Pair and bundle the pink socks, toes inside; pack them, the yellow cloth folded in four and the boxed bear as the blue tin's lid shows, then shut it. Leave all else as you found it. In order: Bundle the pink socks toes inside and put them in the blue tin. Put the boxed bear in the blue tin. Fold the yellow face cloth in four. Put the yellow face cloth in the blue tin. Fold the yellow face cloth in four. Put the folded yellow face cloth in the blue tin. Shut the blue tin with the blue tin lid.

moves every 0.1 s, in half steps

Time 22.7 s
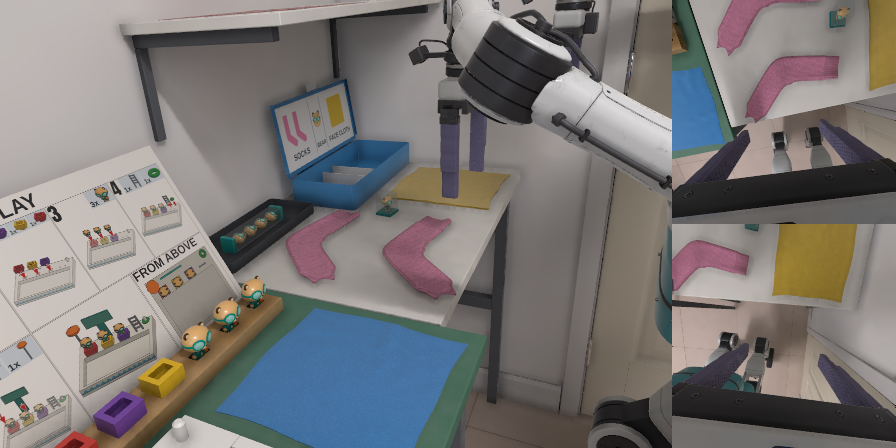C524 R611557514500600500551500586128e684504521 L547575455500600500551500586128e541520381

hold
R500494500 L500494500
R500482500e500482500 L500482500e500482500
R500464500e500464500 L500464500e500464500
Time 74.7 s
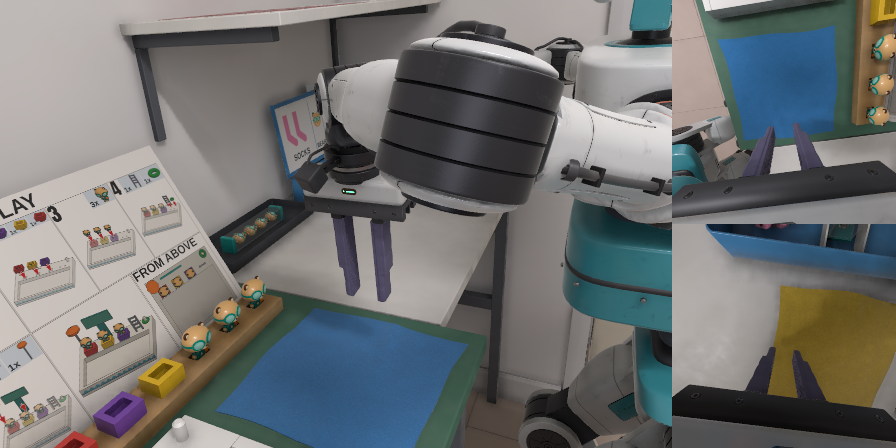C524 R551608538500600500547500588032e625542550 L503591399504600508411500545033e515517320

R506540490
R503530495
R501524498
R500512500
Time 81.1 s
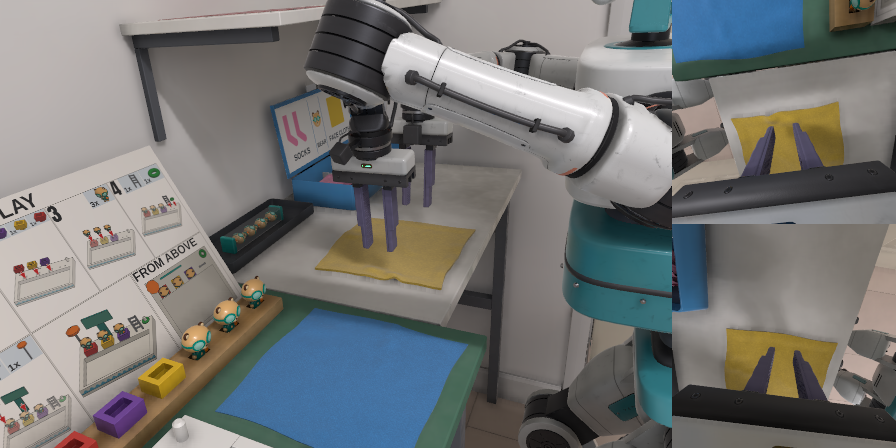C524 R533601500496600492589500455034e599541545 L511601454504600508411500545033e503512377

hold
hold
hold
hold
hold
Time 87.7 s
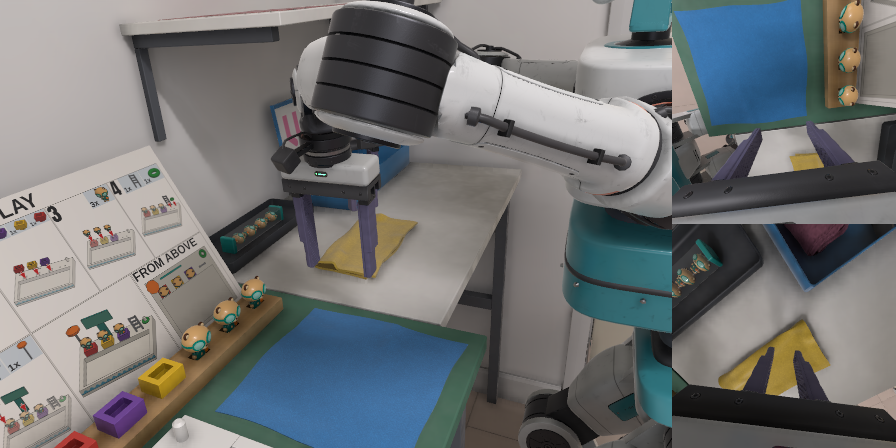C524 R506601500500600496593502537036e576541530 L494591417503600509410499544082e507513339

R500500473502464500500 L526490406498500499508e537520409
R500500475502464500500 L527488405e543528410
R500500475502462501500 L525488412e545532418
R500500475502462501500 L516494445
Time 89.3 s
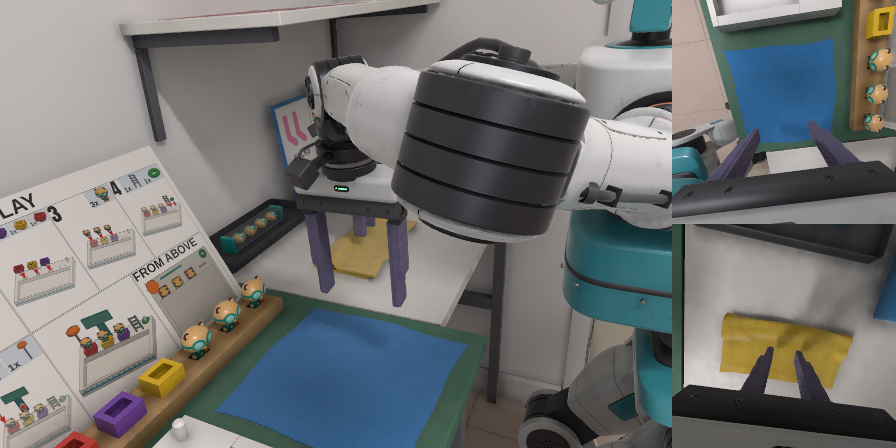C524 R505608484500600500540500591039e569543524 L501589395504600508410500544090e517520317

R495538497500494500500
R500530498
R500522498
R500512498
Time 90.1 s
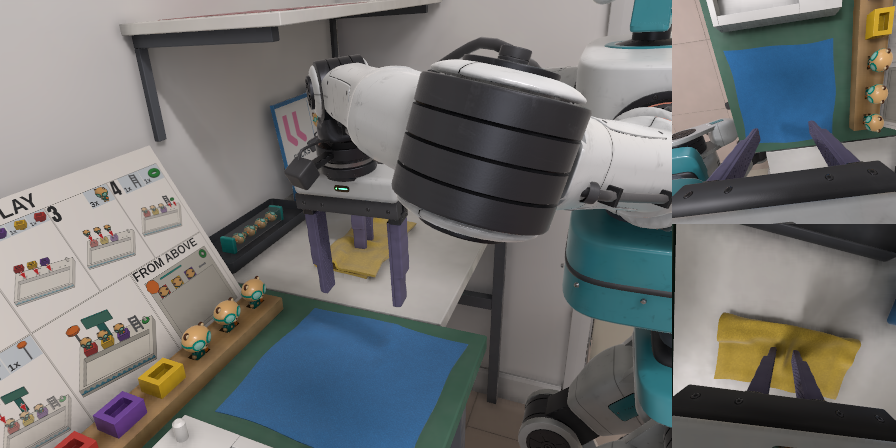C524 R504613483500600500539500592029e569546523 L501589395504600508410500545090e517520317

R499506496500500500490
R499506496500500500490
R499506496500500500490
R499506496500500500490
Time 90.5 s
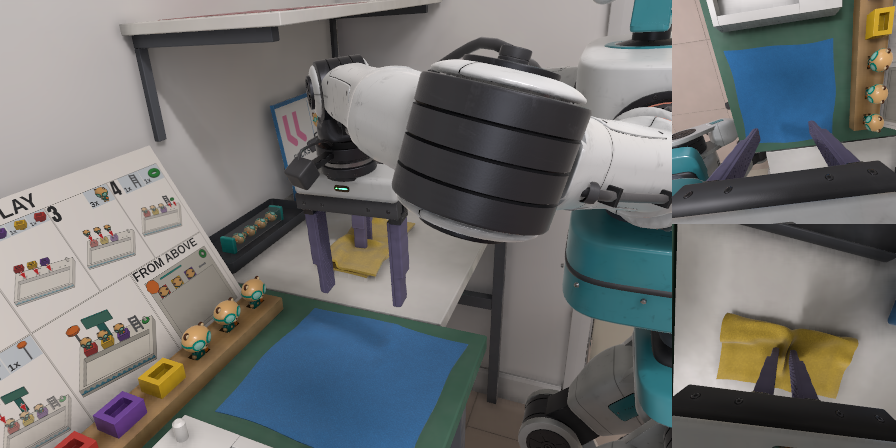C524 R504613483500600501539500592020e568546522 L501589395504600508410500545090e517520317

R500506498498500500490
hold
R502506500500500498495
R500506500500500498495
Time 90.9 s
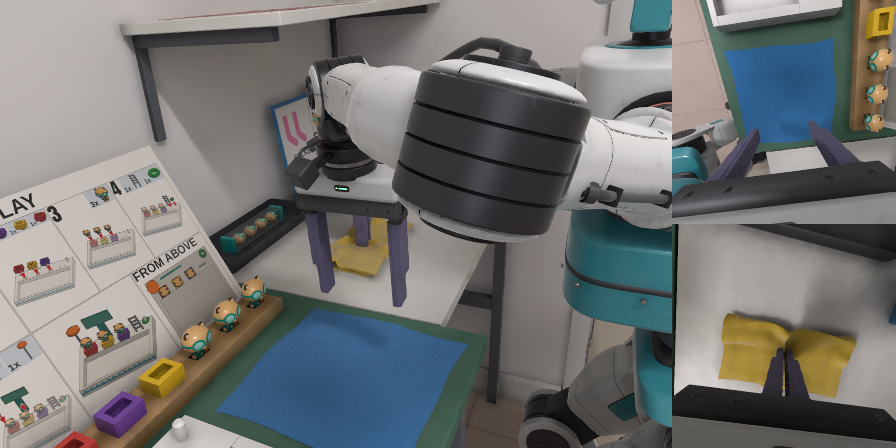C524 R504613483500600500539500592005e568546522 L501589395504600508410500544090e517520317

hold
R502506500500500500500
hold
R500506500500500500490
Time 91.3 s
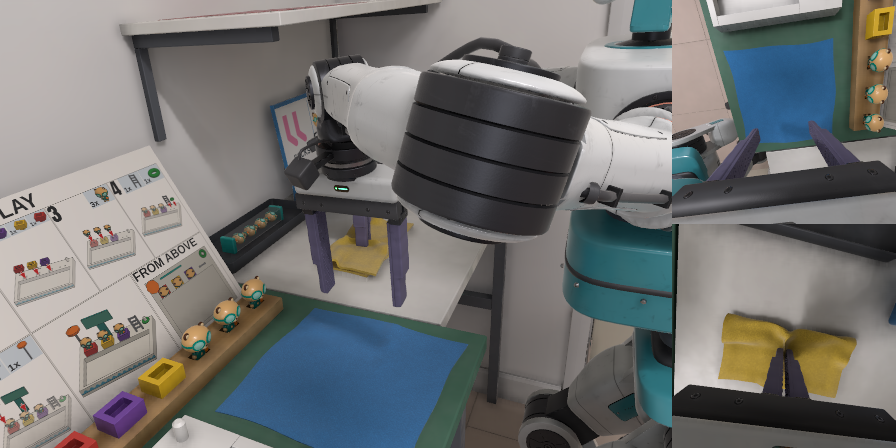C524 R504613483499600500539500592004e568546522 L501589395504600508410500544090e517520317

R506506501500500498513
R532502505
R562498510500500500531
R575494515
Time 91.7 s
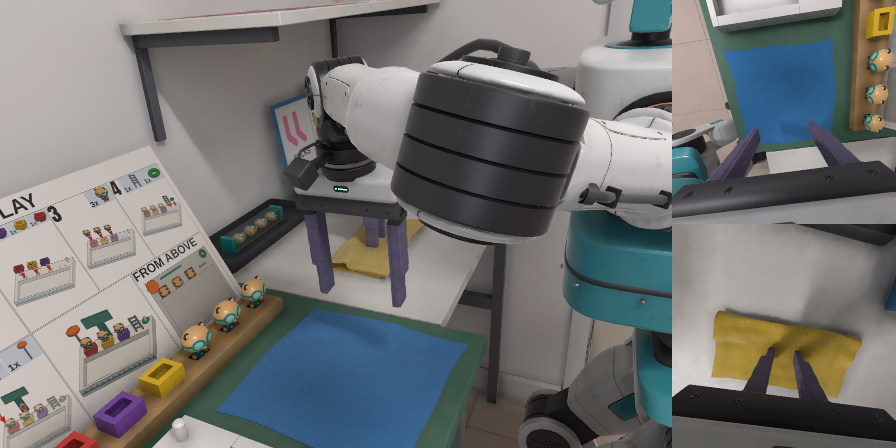C524 R513612484499600500538500592035e572546527 L501589395504600508410500545090e517520317

R575490515500500498517
R575490515
R569490515
R543500509
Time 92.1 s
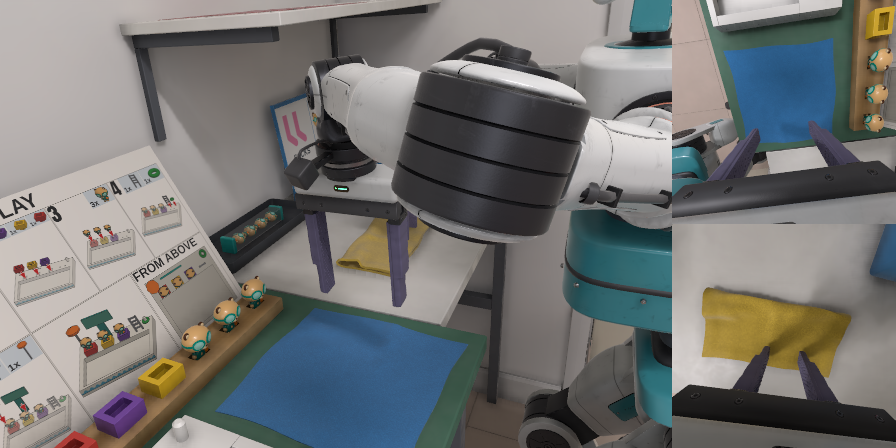C524 R528610487499600500538500592052e584546536 L501589395504600508410500545090e517520317

R515512503
R502518500e500502500
R500516500
R500510498
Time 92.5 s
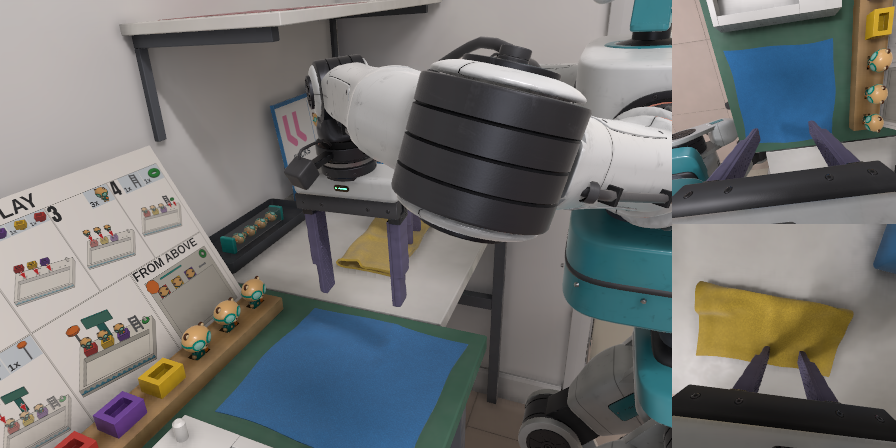C524 R528613487500600500538500592052e585546537 L501589395504600508410500544090e517520317

R500508498500500500490
R500508498500500500490
R497508497500500500490
hold
R499508496500500500490
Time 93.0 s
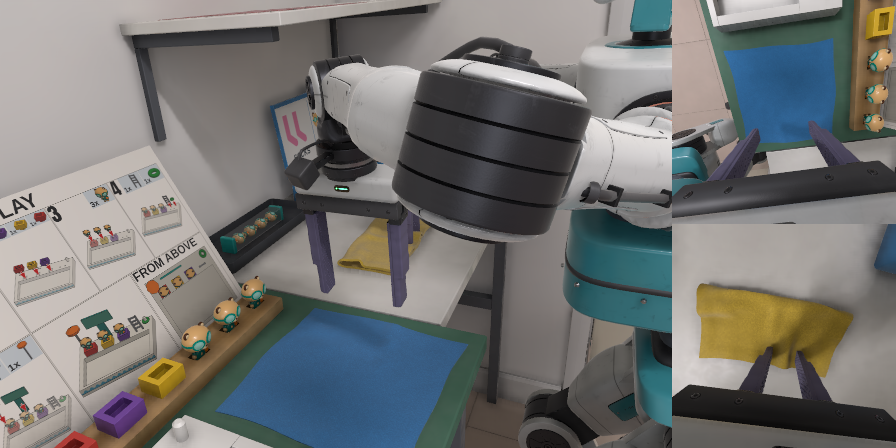C524 R528613487500600500539500592042e584546537 L501589395504600508410500545090e517520317

R499508496500500500490
R499508496500500498490
R499508496498500499490
R501508498498500500490
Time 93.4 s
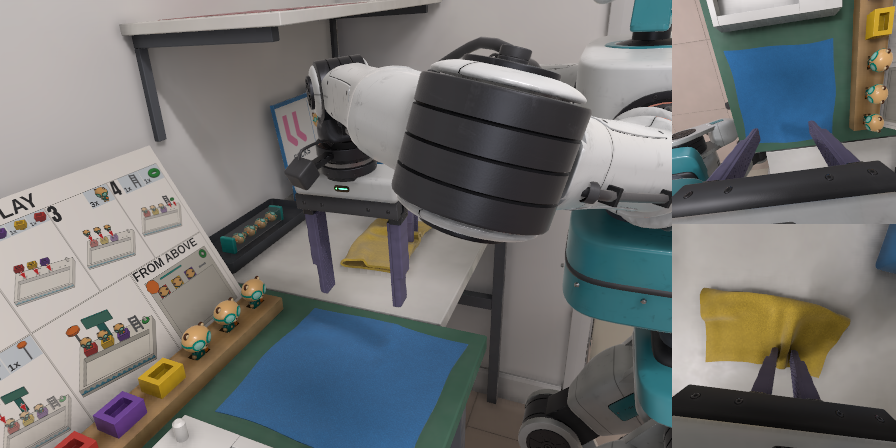C524 R528613486500600500539500592023e584546536 L501589395504600508410500545090e517520317

R502508500500500500490
R502508500500500500493
R502508500500498500493
R500508498500498500494
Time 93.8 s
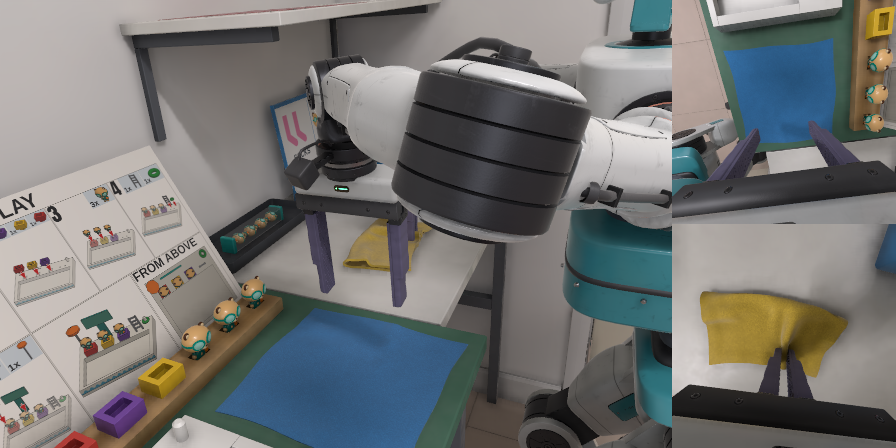C524 R528613486499600500539500592011e584546537 L501589395504600508410500545090e517520317

R500508498500500498506
R502506500
R502504501500500500523
R503502503
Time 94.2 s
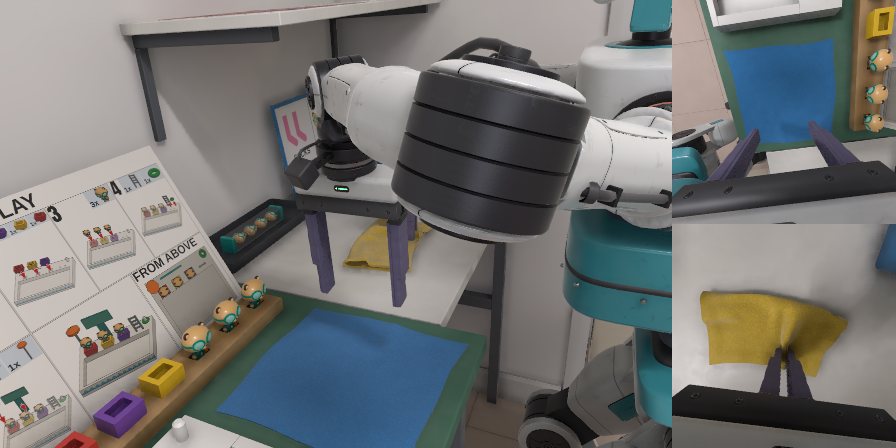C524 R528613486500600500539500592010e584546537 L501589395504600508410500544090e517520317

R503500503500500500540
R501500504
R499496504
R488470503
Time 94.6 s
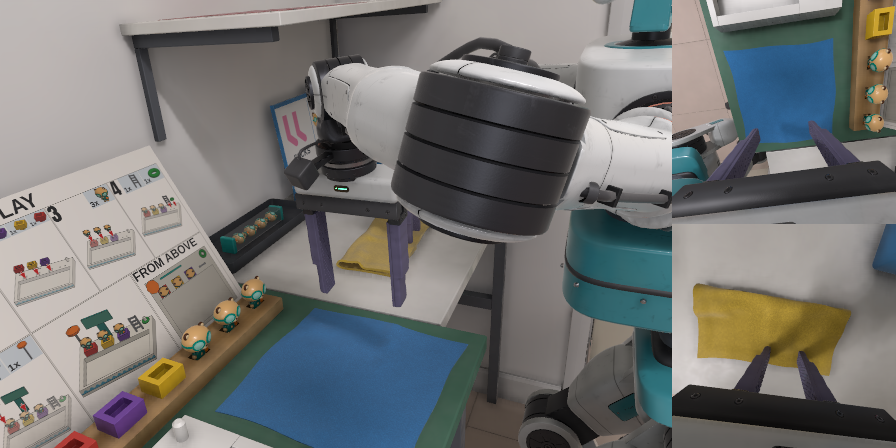C524 R528612487500600500539500592050e585546537 L501589395504600508410500544090e517520317

R473444500500498500500
R450448495
R431470495500498500500
R448488498
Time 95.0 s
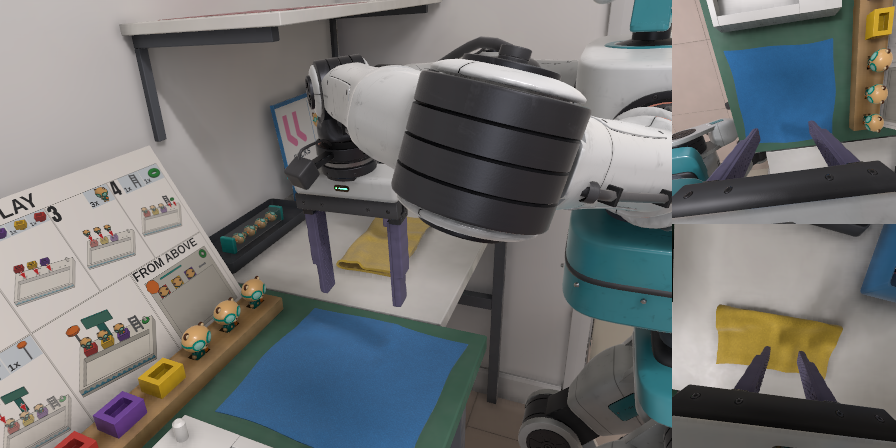C524 R518603487500600500538500593050e578541532 L501589395504600508410500544090e517520317

R480496501
hold
hold
R492524494500502500504
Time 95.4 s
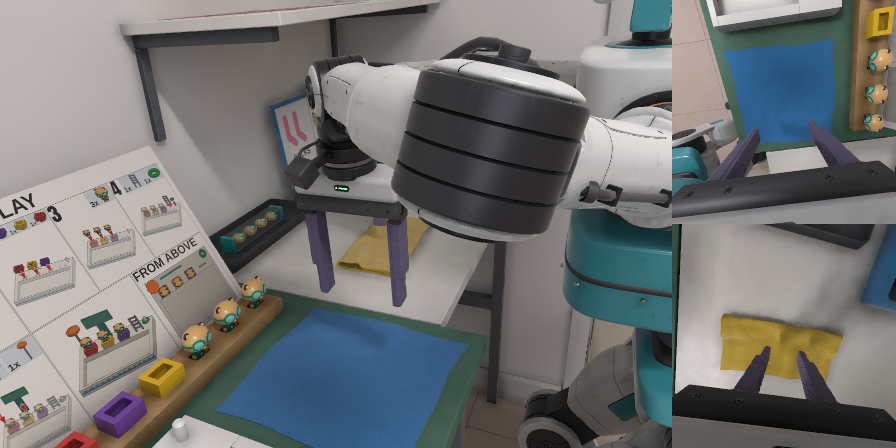C524 R515602487500600500538500593050e576541531 L501589395504600508410500545090e517520317

R487546489
R490548490500502500500
R495536495
R497526497500502500500
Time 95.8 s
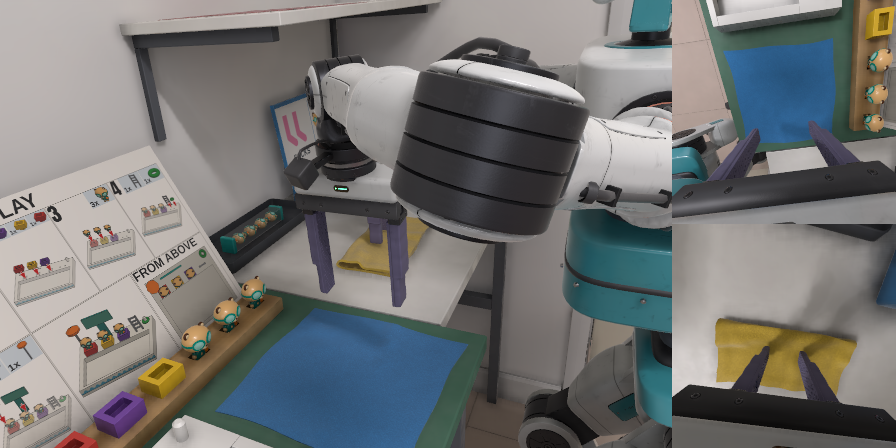C524 R513611485500600500539500592054e574545529 L501589395504600508410500545090e517520317

R498520499
R498512499
R500508498500500500490
R499508496500500500490
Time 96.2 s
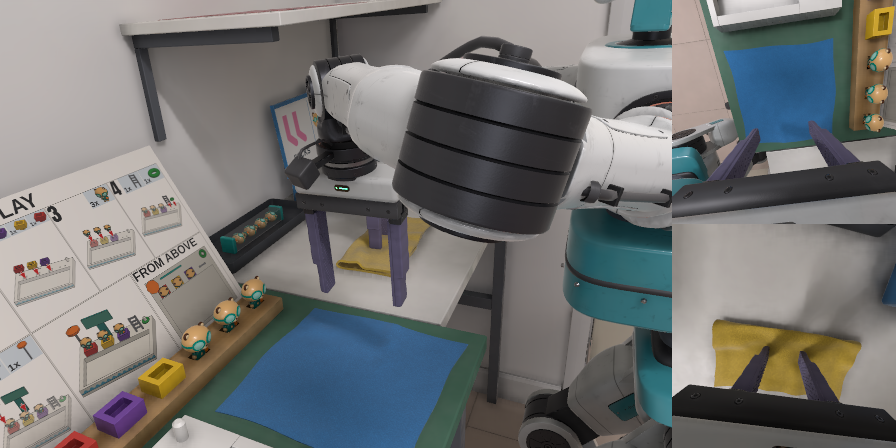C524 R513613485500600500539500592054e574546528 L501589395504600508410500545090e517520317

R499506496500500500490
R499506496500500500490
R500508498498500500490
R500508498498500500490
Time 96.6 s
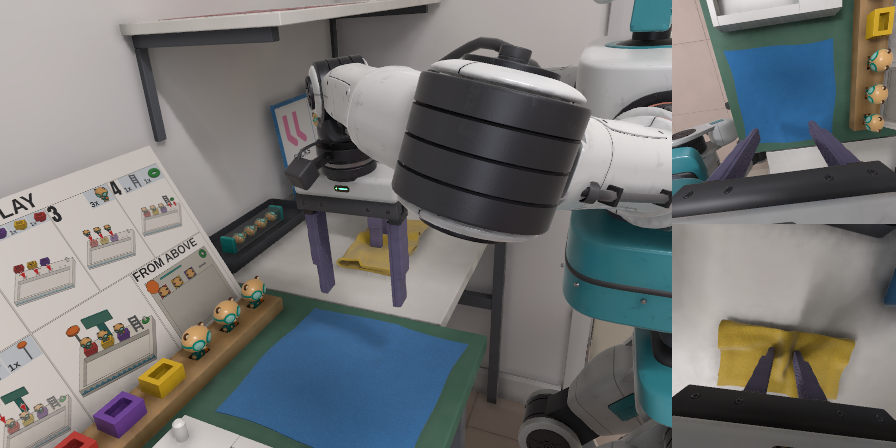C524 R513613484500600500540500592034e574546528 L501589395504600508410500544090e517520317

R500506498500500500490
R501506498500500498490
R502508500500500498490
R502508500500500500490
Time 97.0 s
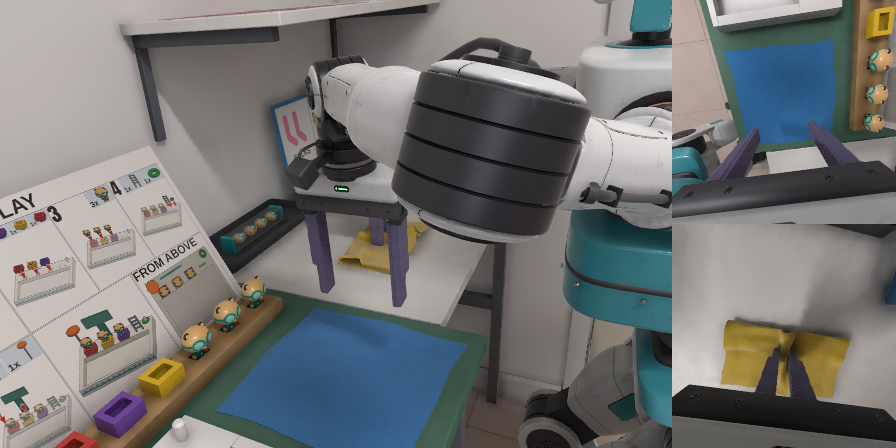C524 R512613484500600500540500592016e573546528 L501589395504600508410500544090e517520317

R502506500500500500492
R502508500500500498494
R508494492500498498495
R523462474500498500495
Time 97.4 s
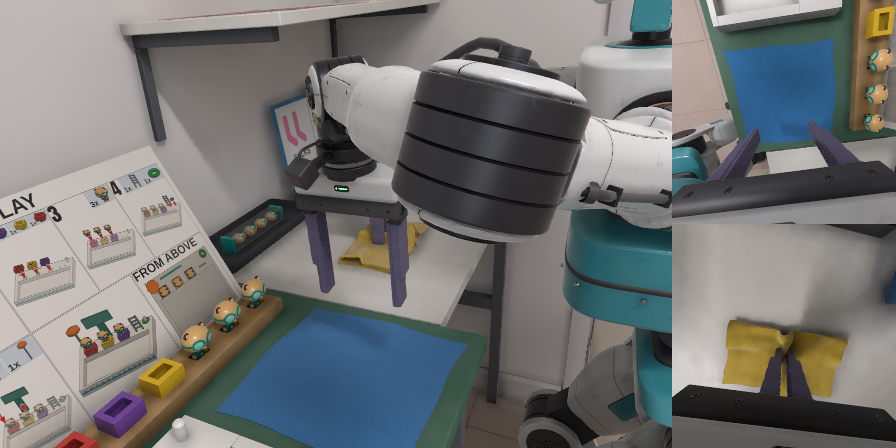C524 R513612483500600500539500592009e573546528 L501589395504600508410500544090e517520317

R531430458500500500495
R532414454
R526414453
R512416456
